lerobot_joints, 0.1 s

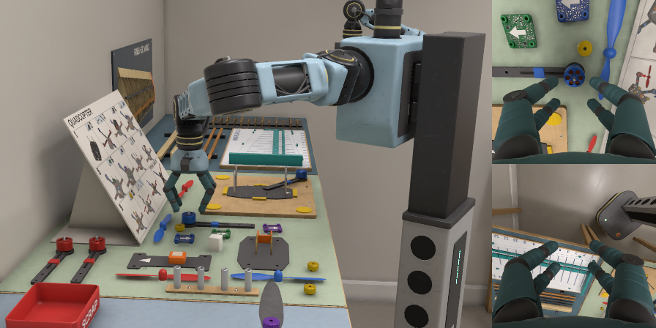R joints 121 98 -95 120 -80 115 70, 326 -423 254, 0 0 -100, -70 71 0, 42, tips 19 -29 131, 19 29 131, -19 29 131, -19 -29 131. L joints 107 82 -125 124 -98 74 73, 367 330 44, -1 0 -100, 86 51 -1, 42, tips 19 29 131, 19 -29 131, -19 -29 131, -19 29 131. Torso joints 722. Base. Camera -494 1422 509, 53 -81 -26, -84 -55 2
{"right_j1.pos": 121.4, "right_j2.pos": 97.9, "right_j3.pos": -94.6, "right_j4.pos": 120.2, "right_j5.pos": -79.9, "right_j6.pos": 114.7, "right_j7.pos": 70.1, "right_grip.pos": 38, "right_thumb_x.pos": 18.6, "right_thumb_y.pos": -29.1, "right_thumb_z.pos": 130.6, "right_index_x.pos": 18.6, "right_index_y.pos": 29.0, "right_index_z.pos": 131.4, "right_middle_x.pos": -18.6, "right_middle_y.pos": 29.0, "right_middle_z.pos": 131.4, "right_ring_x.pos": -18.6, "right_ring_y.pos": -28.9, "right_ring_z.pos": 131.4, "left_j1.pos": 107.0, "left_j2.pos": 82.1, "left_j3.pos": -124.6, "left_j4.pos": 123.8, "left_j5.pos": -97.9, "left_j6.pos": 74.4, "left_j7.pos": 72.6, "left_grip.pos": 38, "left_thumb_x.pos": 18.6, "left_thumb_y.pos": 28.9, "left_thumb_z.pos": 131.0, "left_index_x.pos": 18.6, "left_index_y.pos": -29.3, "left_index_z.pos": 130.9, "left_middle_x.pos": -18.6, "left_middle_y.pos": -28.9, "left_middle_z.pos": 130.8, "left_ring_x.pos": -18.6, "left_ring_y.pos": 28.6, "left_ring_z.pos": 130.7, "t1.pos": 721.7, "forward.pos": 0.0, "left.pos": 0.0, "turn_left.pos": 0.0}

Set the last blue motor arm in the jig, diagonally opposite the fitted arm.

{"right_j1.pos": 121.4, "right_j2.pos": 98.0, "right_j3.pos": -94.6, "right_j4.pos": 120.2, "right_j5.pos": -79.9, "right_j6.pos": 114.7, "right_j7.pos": 70.1, "right_grip.pos": 38, "right_thumb_x.pos": 18.6, "right_thumb_y.pos": -29.9, "right_thumb_z.pos": 131.2, "right_index_x.pos": 18.6, "right_index_y.pos": 29.3, "right_index_z.pos": 131.4, "right_middle_x.pos": -18.6, "right_middle_y.pos": 29.3, "right_middle_z.pos": 131.4, "right_ring_x.pos": -18.6, "right_ring_y.pos": -29.3, "right_ring_z.pos": 131.4, "left_j1.pos": 104.8, "left_j2.pos": 81.0, "left_j3.pos": -125.6, "left_j4.pos": 122.8, "left_j5.pos": -99.6, "left_j6.pos": 71.5, "left_j7.pos": 73.1, "left_grip.pos": 37, "left_thumb_x.pos": 18.6, "left_thumb_y.pos": 28.8, "left_thumb_z.pos": 131.0, "left_index_x.pos": 18.6, "left_index_y.pos": -29.1, "left_index_z.pos": 130.9, "left_middle_x.pos": -18.6, "left_middle_y.pos": -29.1, "left_middle_z.pos": 130.8, "left_ring_x.pos": -18.6, "left_ring_y.pos": 28.9, "left_ring_z.pos": 130.8, "t1.pos": 721.7, "forward.pos": 0.0, "left.pos": 0.0, "turn_left.pos": 0.0}
